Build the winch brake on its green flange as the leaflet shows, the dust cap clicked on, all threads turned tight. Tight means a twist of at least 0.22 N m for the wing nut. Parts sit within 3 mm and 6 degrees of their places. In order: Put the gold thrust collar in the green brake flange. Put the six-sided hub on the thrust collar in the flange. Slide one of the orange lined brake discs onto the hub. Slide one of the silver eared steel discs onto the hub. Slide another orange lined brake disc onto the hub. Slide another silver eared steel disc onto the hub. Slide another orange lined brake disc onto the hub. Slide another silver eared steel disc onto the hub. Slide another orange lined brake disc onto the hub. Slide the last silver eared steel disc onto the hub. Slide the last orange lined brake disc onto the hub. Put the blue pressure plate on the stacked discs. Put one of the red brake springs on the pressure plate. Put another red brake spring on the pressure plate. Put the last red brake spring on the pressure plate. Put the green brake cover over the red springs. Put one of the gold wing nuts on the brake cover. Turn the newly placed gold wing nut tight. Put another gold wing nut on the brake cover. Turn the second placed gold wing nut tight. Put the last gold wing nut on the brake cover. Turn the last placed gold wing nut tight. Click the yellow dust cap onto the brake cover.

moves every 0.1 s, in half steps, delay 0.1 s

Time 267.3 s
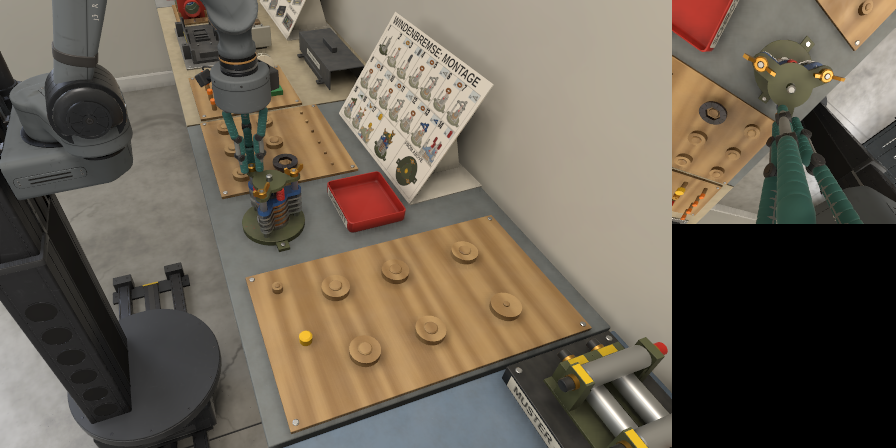C544 R461639440500600500520500402018e424523423

R499500502497580501500
R499500502500594500500
R501500503500592500500
R501498503500574500500
R501498503500554500500
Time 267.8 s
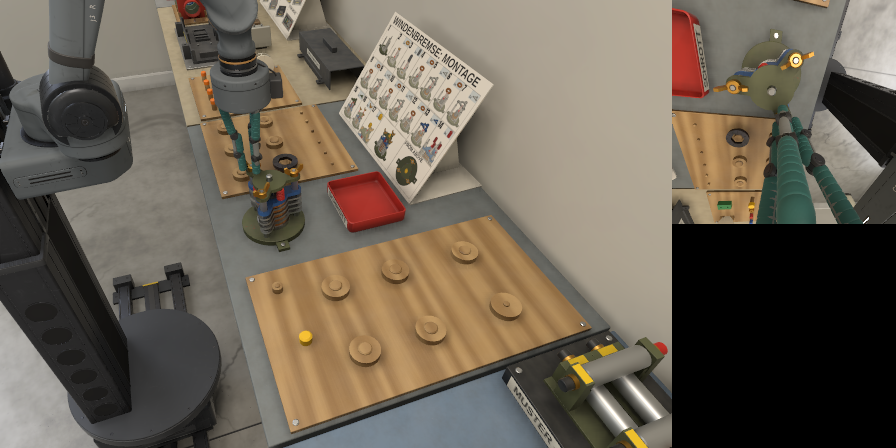C544 R461639440500600500458500409018e423523423

R501498503499544502500
R501498503499542502500
R501498503500540500500
R501498503500540500500
R501498503499542502500
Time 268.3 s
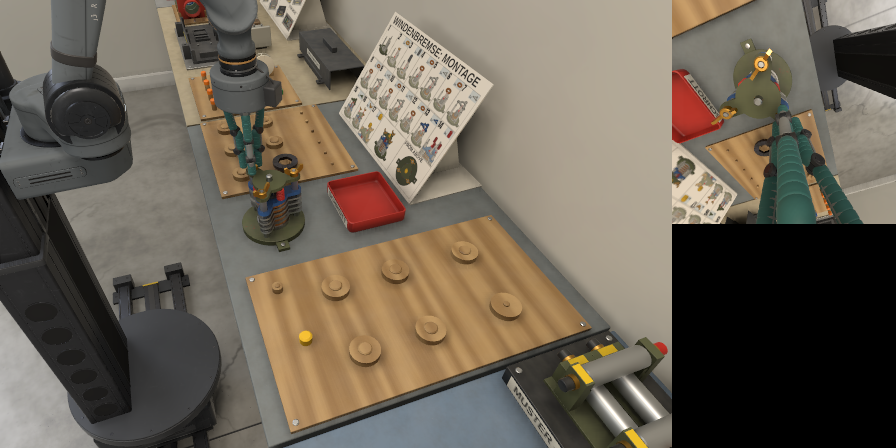C544 R461639440500600500423500436018e423523423

R501498503499542502500
R501498503500542500500
R501498503500542500500
R502498501499534502500
R500500500500486500500
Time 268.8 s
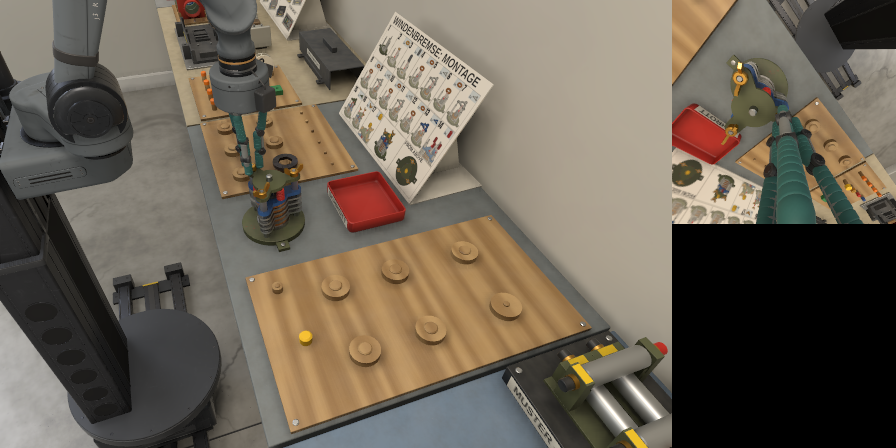C544 R461639440500600500405500469018e424523423

hold
hold
hold
hold
R500500500499502502500
R500500500499508502512
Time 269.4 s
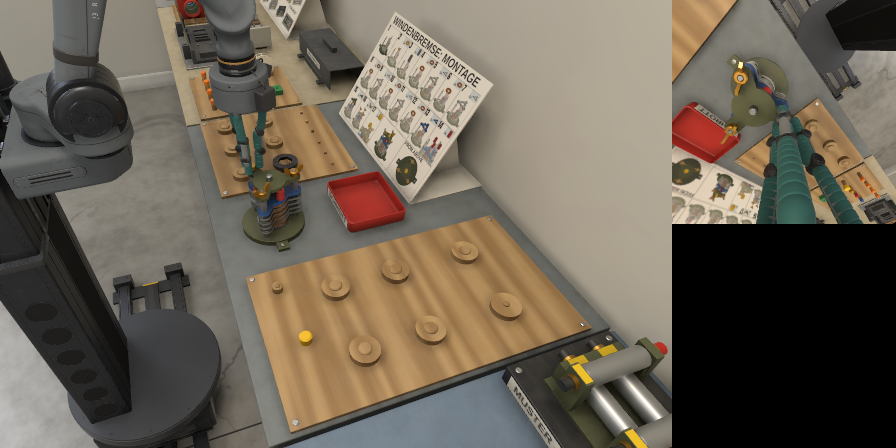C544 R461639440501600500407501464018e423523423

hold
R500500500500504500500
hold
R500496500
R500476500
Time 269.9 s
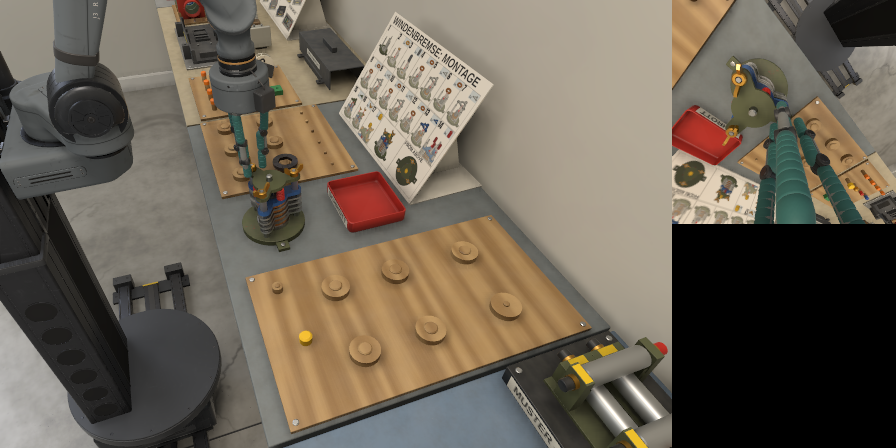C544 R461639440500600501405501468030e423523423

R501456496500498500506
R507448477500486500500
R516454455500472500500
R526472429499466502500
R532490409499466502500
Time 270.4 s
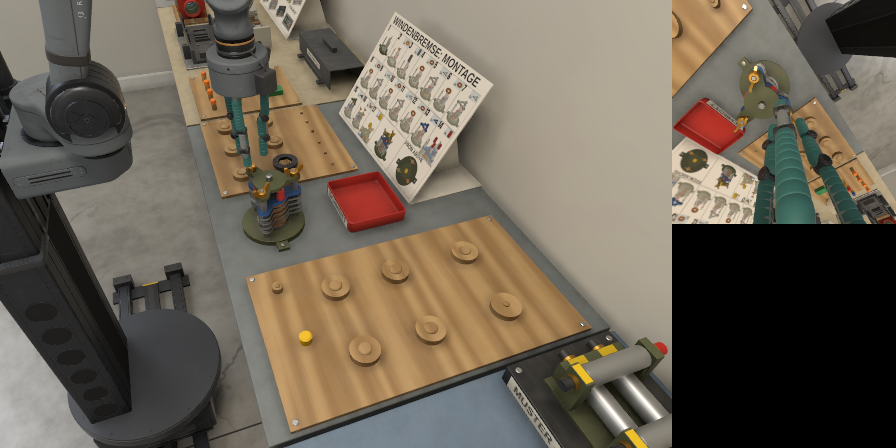C544 R462629436501600501409501458036e417521419

R533504406500466500500
R533512406498466499500
R533518406498464499500
R533522408499464497500
R533526408499466497500
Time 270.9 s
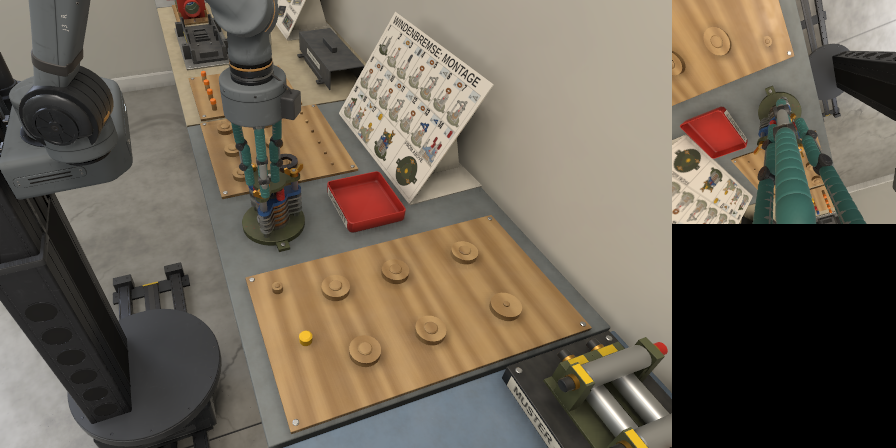C544 R471630411499600501427500431036e422523410

R532530409498466499500
R532534409498466499500
R532536411499466497500
R531540413499464497500
R531542413499464497500
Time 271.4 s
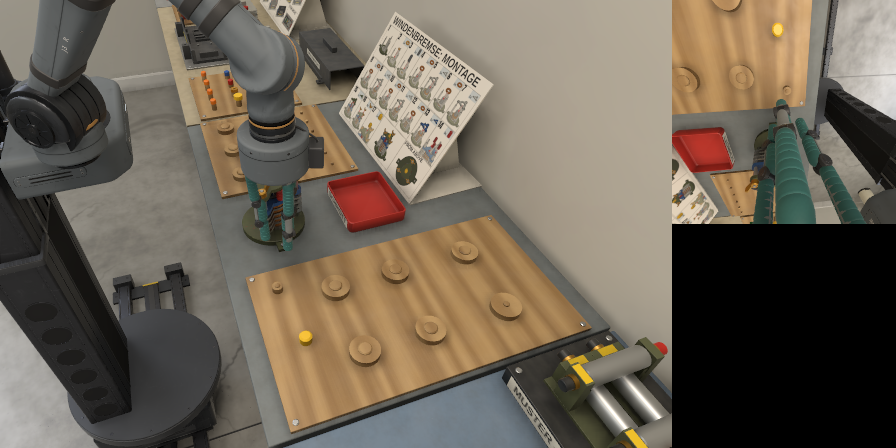C544 R480639386499600501453500412036e433531398

R530546415498466499500
R531550420498466499500e532554449
R527548433499466497500
R522544444499466497500
R516534461497466497500
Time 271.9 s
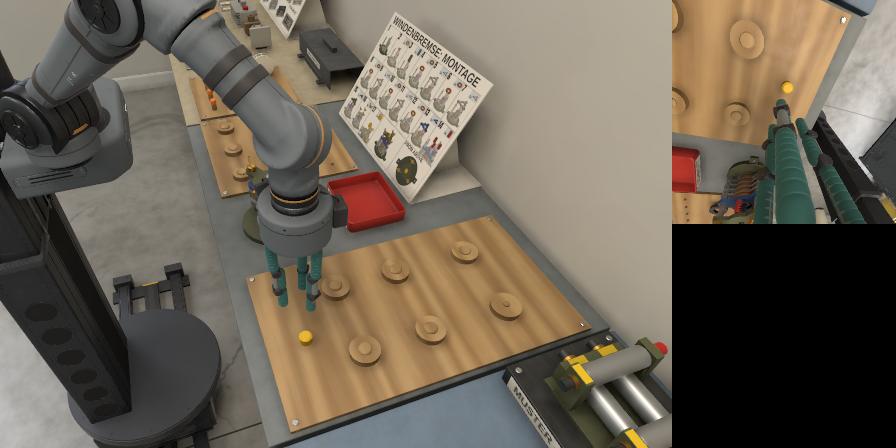C544 R487651364499600501483501401036e443544384

R511524476497466497500
R505510489499480497500
R501502496
R500500500500500500500
hold
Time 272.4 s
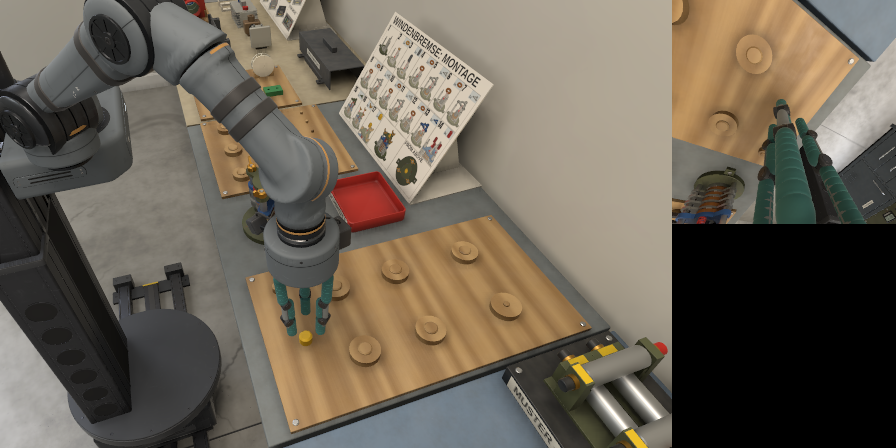C544 R489657358500600500505500400036e446549380

hold
R499516502
R499534502
R498542499
R499540497
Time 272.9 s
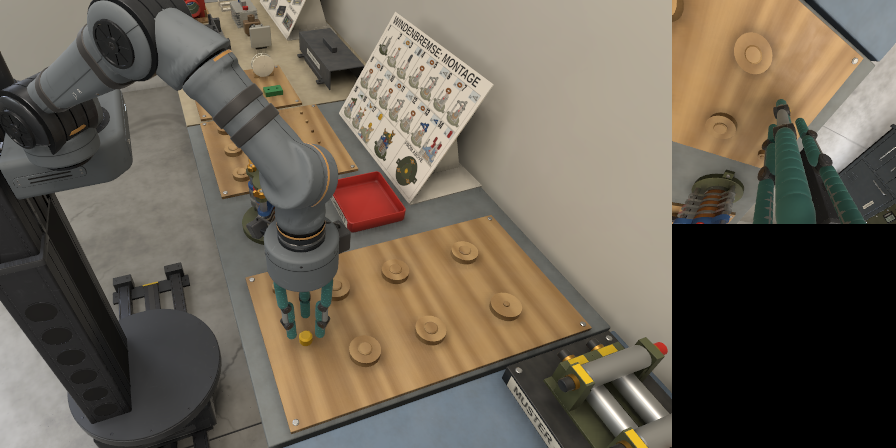C544 R489660358500600500505500400036e447551380

R498530499
R500516500
R500506500
hold
hold
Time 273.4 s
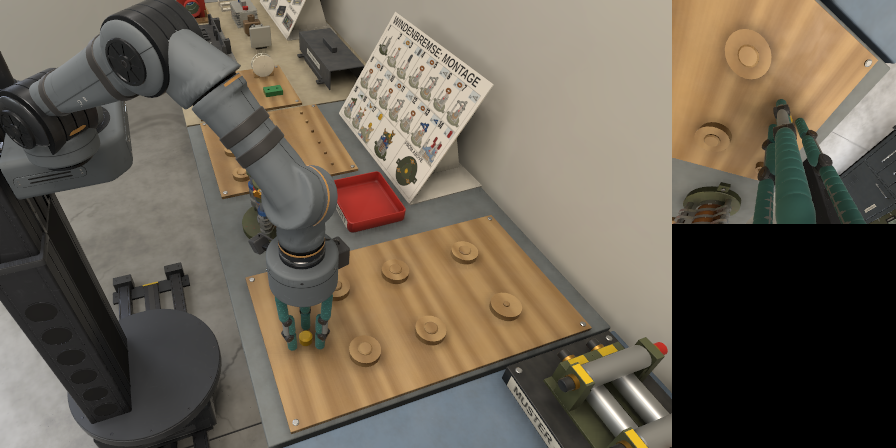C544 R489667358500600500505500400036e449555379

R500500500500500500464
hold
hold
hold
hold
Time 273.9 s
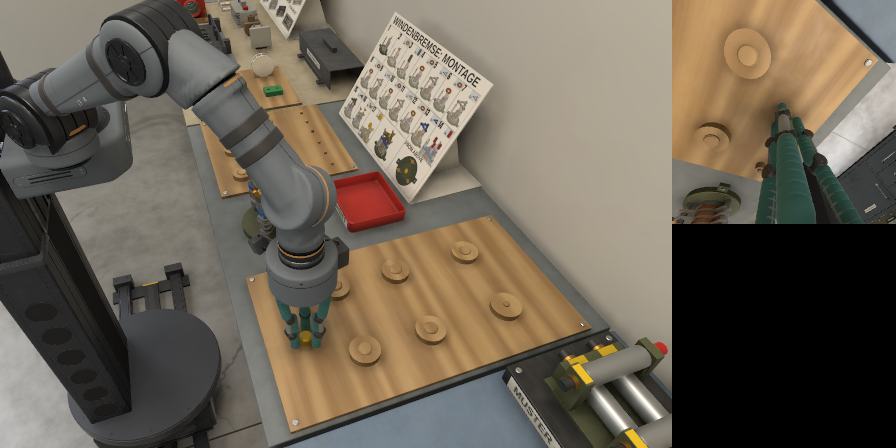C544 R489667358500600500505500400021e449555379

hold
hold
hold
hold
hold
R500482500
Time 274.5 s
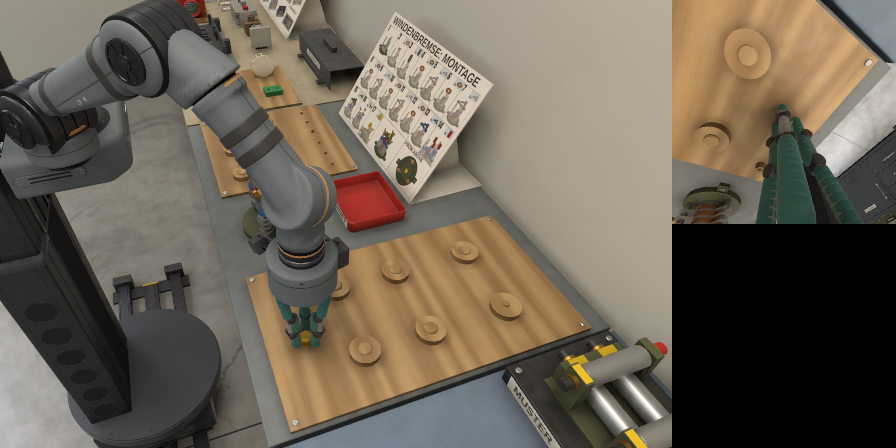C544 R489667358500600500505500400020e449555379

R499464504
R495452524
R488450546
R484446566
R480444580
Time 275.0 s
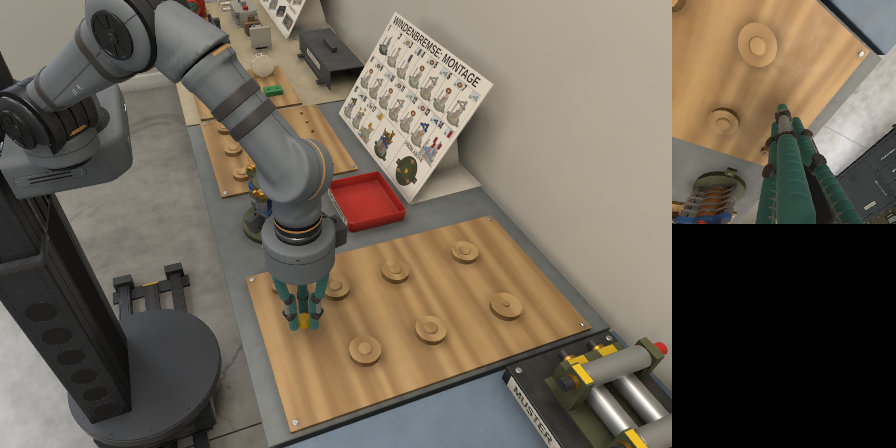C544 R488658362501600500505500400022e445547383

R477446587
R477448587
R477450589e462462549
R476452591
R476454591
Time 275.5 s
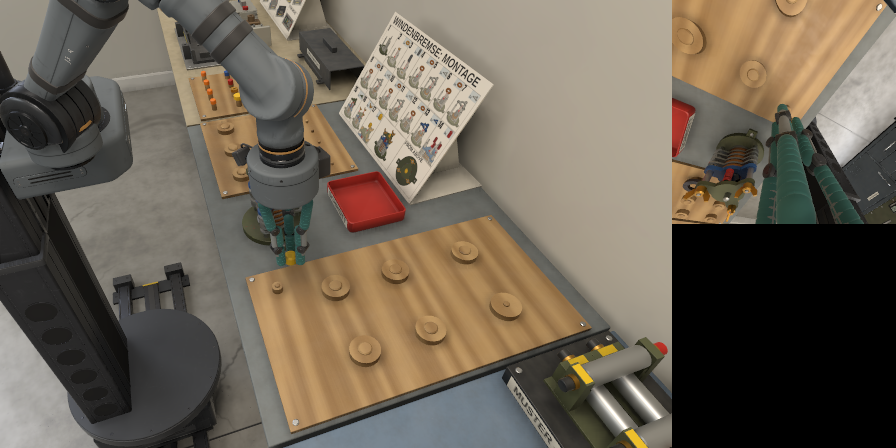C544 R482643385501600499505499400020e436534397

R477456594
R479458594
R477462595
R474470597
R477478595
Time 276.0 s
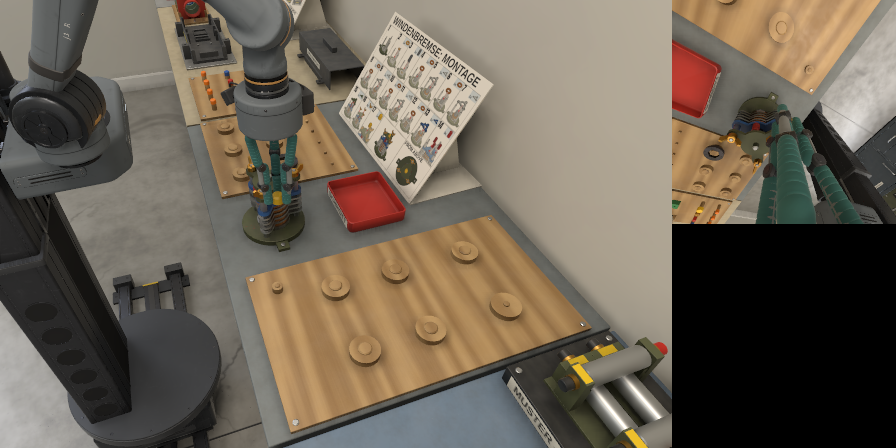C544 R476631410501600499505499400020e426525410

R479494590
R483512576
R487528548
R495532522
R500526506
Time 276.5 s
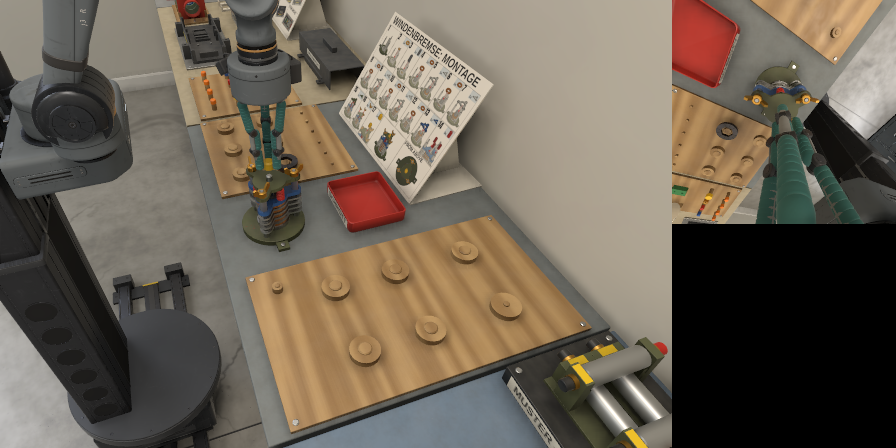C544 R471632431500600499505499400020e424523418

R500516500
R500508500
R500502500
hold
hold
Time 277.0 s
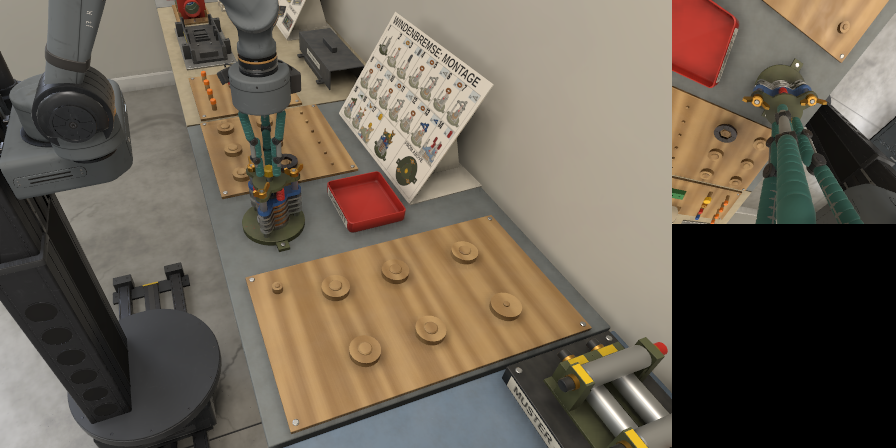C544 R470636432500600500505500400020e426524419

R500502500500502500500
R500504500
R501506498
R501508498
R500510500
R500512500
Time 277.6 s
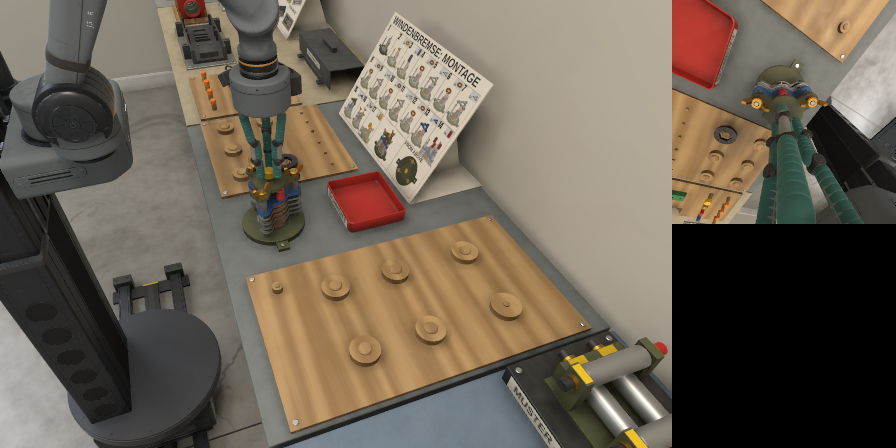C544 R471637432500600500504500400020e427525419

R500514500
R500510500
R500510500
R500512500
R500516500
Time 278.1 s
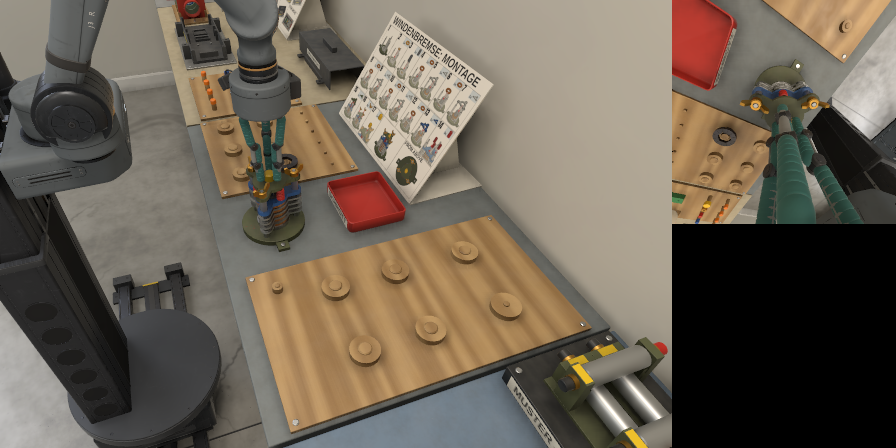C544 R470638432501600500504500400020e428525420

R500518500
R502520501
R502524501
R502502501
hold
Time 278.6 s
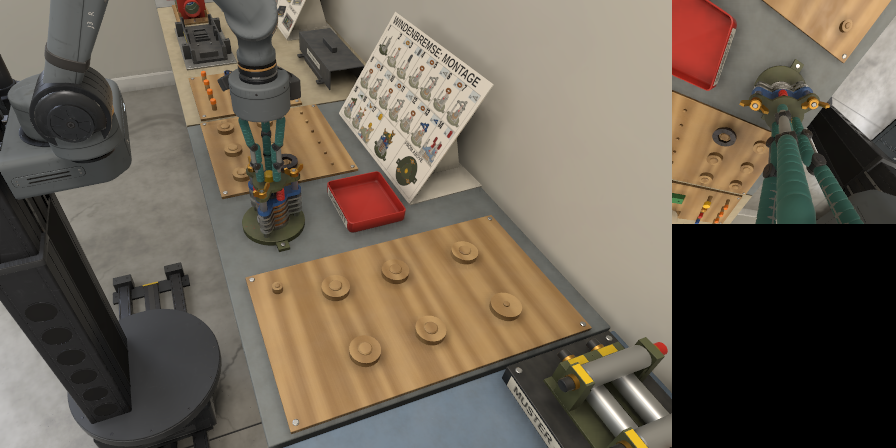C544 R470639432501600500504500400020e429525420

hold
hold
hold
hold
R502500501500500500500
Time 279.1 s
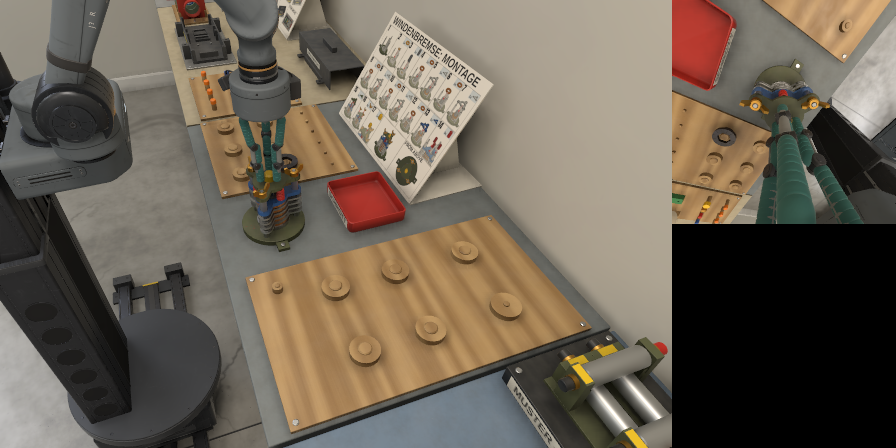C544 R470639432500600500504500400020e428525420

R502498501
hold
hold
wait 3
R500500500
hold
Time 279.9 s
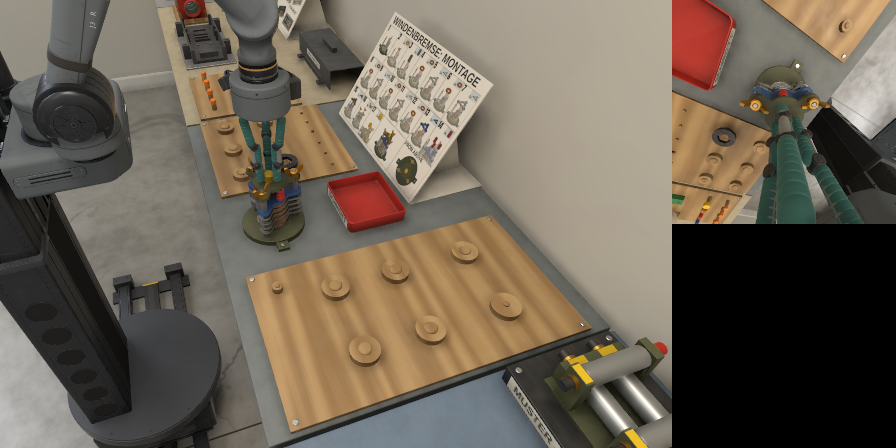C544 R470639432500600499504499400020e428525420

hold
hold
R500500500500500500514
hold
hold
hold
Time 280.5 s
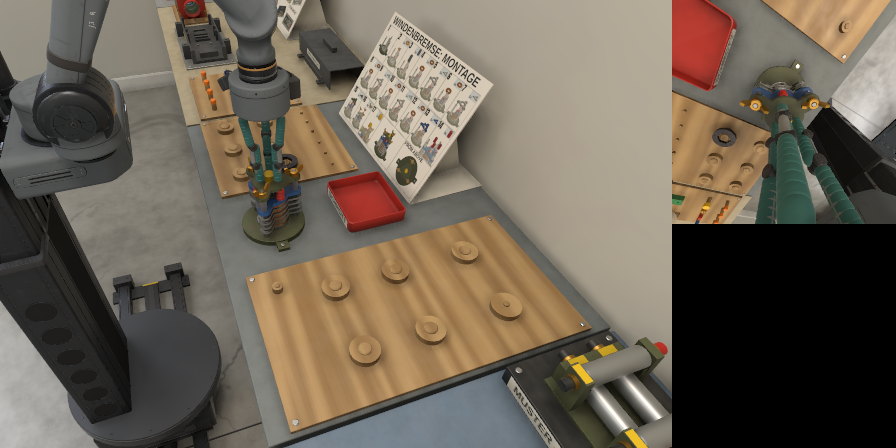C544 R470639432501600499504499400026e428525420

hold
hold
R500492500
R500472500
R498454499500500500540
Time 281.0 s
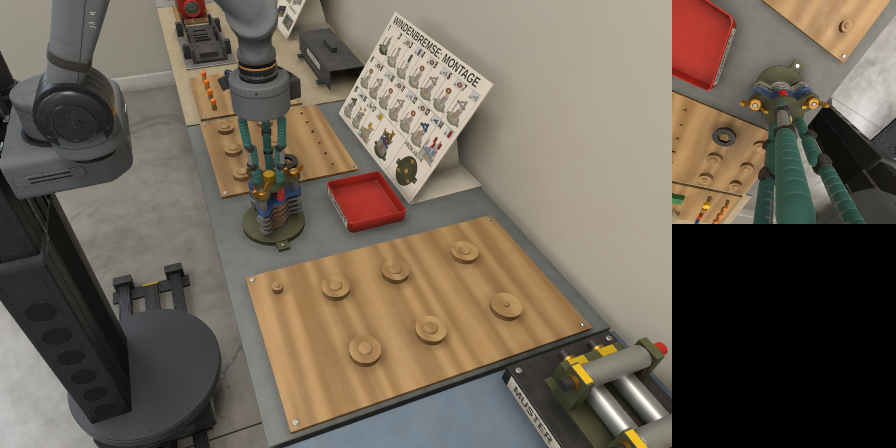C544 R470638432501600500504500400034e428525420

R489442501499500502540
R481436500499500502540
R477430501500500500540
R475428501
R475430501
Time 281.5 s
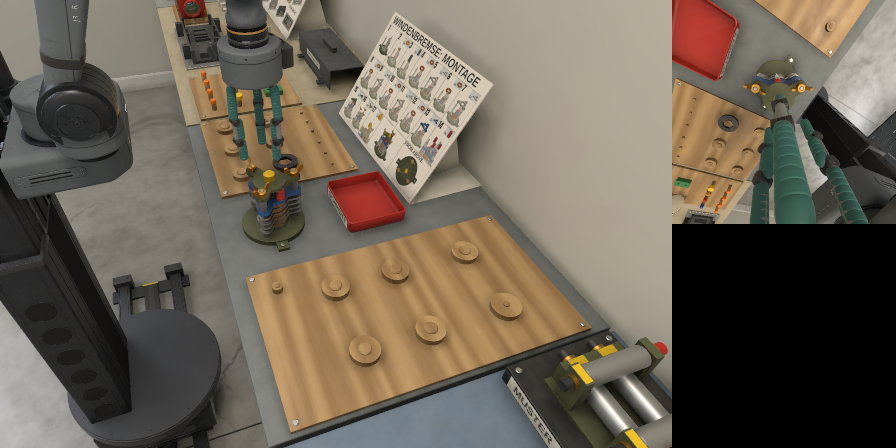C544 R467622432501600500504500400057e416521417

R479440502
R485454502
R491470501
R496488501
hold
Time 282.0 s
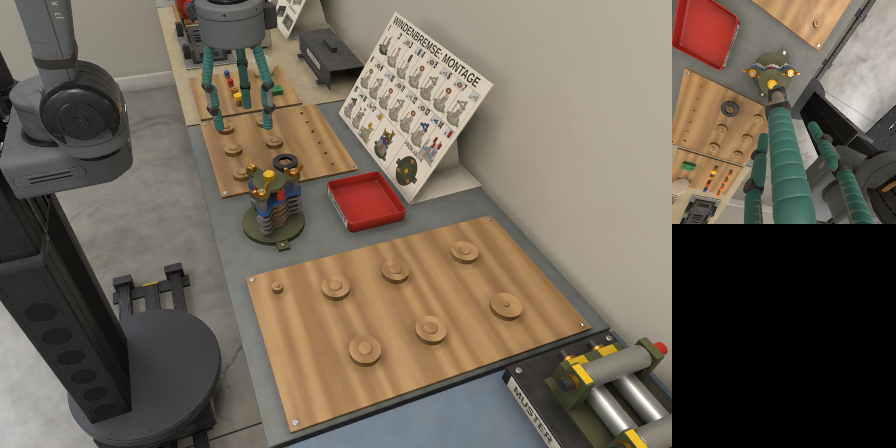C544 R462608433501600500504500400080e407520414

R500500500
hold
hold
hold
hold
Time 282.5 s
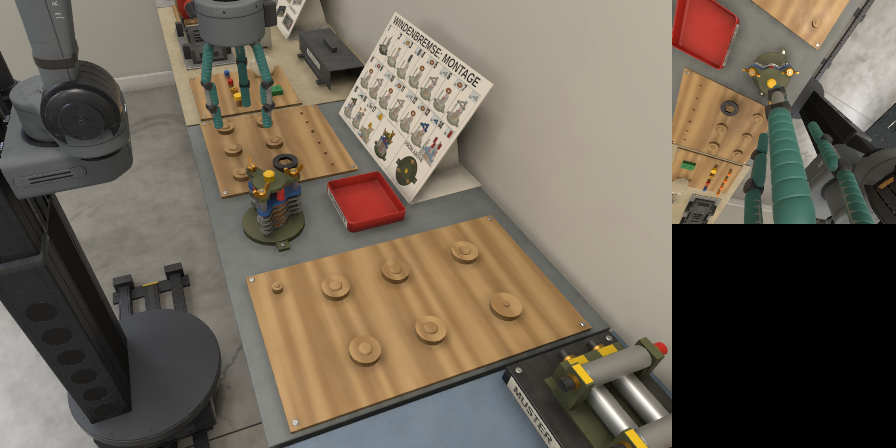C544 R462607433500600499504499400080e407520415

hold
hold
hold
hold
hold
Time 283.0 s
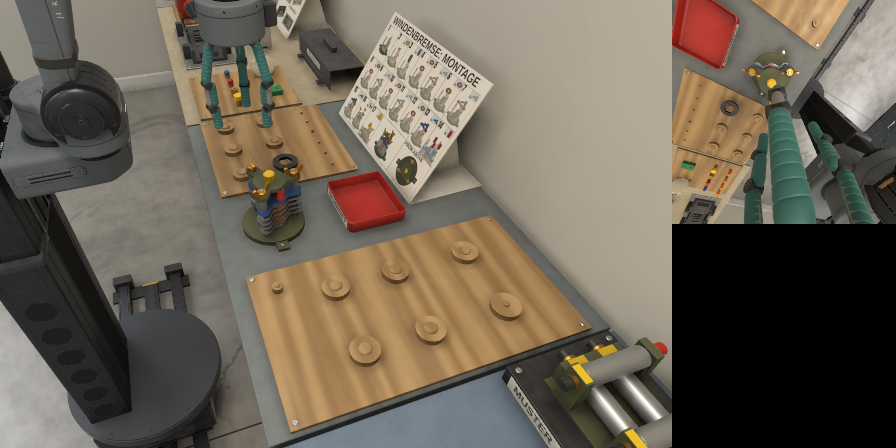C544 R462607433500600499504499400080e407520415

done
